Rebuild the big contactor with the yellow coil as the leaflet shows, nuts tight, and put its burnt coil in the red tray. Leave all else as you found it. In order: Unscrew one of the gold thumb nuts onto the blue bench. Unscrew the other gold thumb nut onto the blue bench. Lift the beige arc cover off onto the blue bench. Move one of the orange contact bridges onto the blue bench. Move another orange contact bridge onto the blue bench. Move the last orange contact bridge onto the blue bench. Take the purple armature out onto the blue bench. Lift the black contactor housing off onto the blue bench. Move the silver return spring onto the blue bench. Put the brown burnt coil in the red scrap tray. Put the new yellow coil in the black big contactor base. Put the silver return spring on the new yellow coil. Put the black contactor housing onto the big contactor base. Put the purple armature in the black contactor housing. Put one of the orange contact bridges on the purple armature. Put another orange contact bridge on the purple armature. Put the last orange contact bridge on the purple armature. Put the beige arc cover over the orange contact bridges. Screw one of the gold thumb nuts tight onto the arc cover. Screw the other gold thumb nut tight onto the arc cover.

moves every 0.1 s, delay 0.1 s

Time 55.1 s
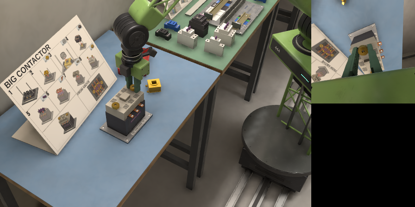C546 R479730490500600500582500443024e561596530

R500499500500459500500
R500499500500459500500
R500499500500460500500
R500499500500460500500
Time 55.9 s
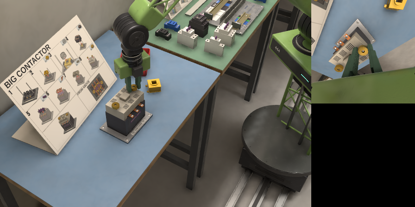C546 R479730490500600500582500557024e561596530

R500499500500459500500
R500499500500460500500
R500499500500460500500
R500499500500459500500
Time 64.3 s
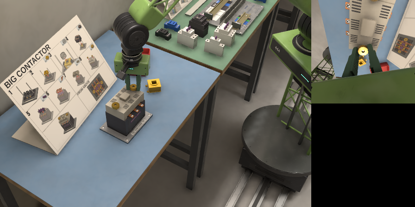C546 R479730490500600500400500506024e562596530

R500500500500459500500
R500500500500458500500
R500500500500458500500
R500500500500459500500
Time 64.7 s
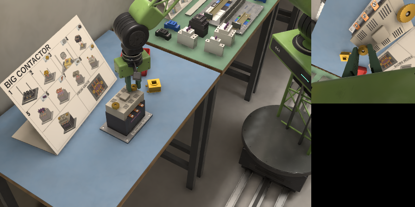C546 R479730490500600500415500447024e562596530

R500500500500459500500
R500500500500459500500
R500500500500459500500
R500500500500459500500
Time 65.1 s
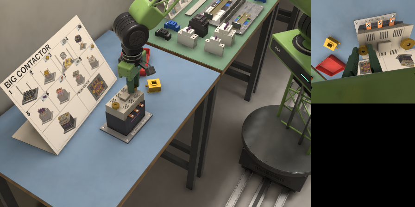C546 R479730490500600500462500408024e562596530

R500500500500459500500
R500500500500469500500
R500500500500486500500
hold
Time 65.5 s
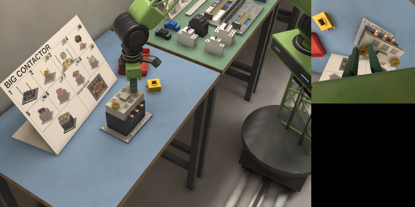C546 R479730490500600500517500401024e562596530

hold
R500500500500517500510
R500500500500534500507
R500500500500541500500
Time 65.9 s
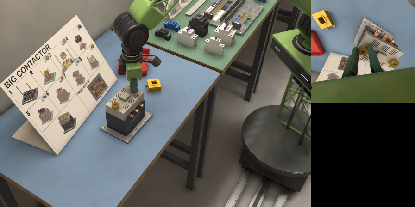C546 R479730490500600500510500400026e562596530

R500500500500541500500
R500500500500541500500
R500500500500541500500
R500500500500541500500
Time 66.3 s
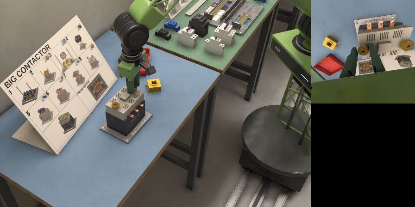C546 R479730490500600500451500413032e562596530

R500500500500541500500
R500500500500542500500
R500500500500542500500
R500500500500541500500
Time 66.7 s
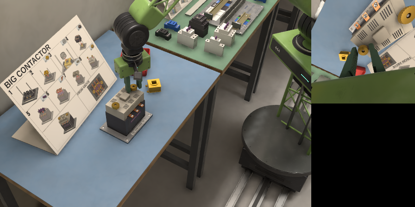C546 R479730490500600500409500458032e562596530

R500500500500541500500
R500500500500541500500
R500500500500541500500
R500500500500541500500
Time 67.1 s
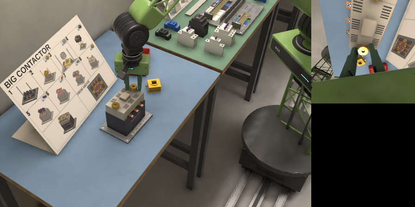C546 R479730490500600500402500518032e562596530

R500500500500541500500
R500500500500541500500
R500500500500541500500
R500500500500541500500
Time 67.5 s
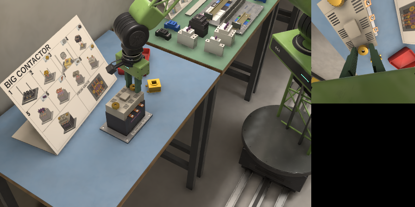C546 R479730490500600500430500571032e562596530

R500500500500541500500
R500500500500542500500
R500500500500542500500
R500500500500541500500
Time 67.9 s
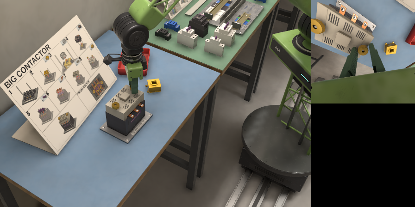C546 R479730490500600500485500599032e562596530

R500500500500541500500
R500500500500541500500
R500500500500541500500
R500500500500541500500
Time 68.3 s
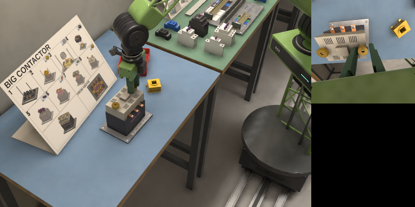C546 R479730490500600500545499589032e561596530

R500500500500541501500
R500500500500541501500
R500500500500541500500
R500500500500541500500
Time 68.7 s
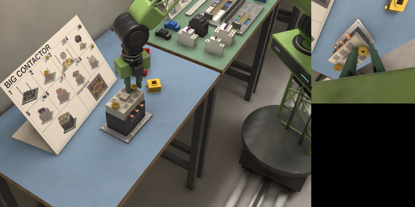C546 R479730490500600500588500547032e562596530

R500500500500541500500
R500499500500541500500
R499500500500531500484
R500500500500501500500
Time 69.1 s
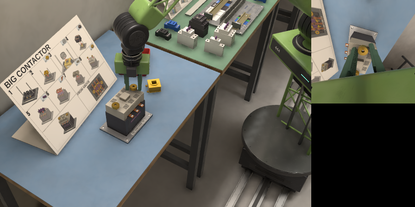C546 R479730490500600500599500488032e562596530

R500500500500472500500
R500500500500460500500
R500500500500458500500
R500500500500459500500
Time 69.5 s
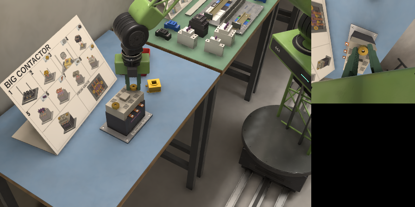C546 R479730490500600500599500512025e561596530

R500500500500459500500
R500500500500459500500
R500500500500459500500
R500500500500459500500
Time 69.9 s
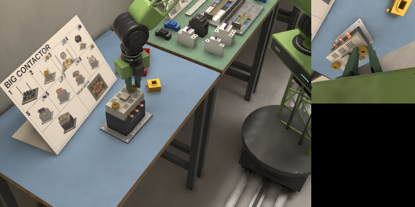C546 R479730490500600500574500567024e562596530

R500500500500458500500
R500500500500458500500
R500500500500459500500
R500500500500459499500
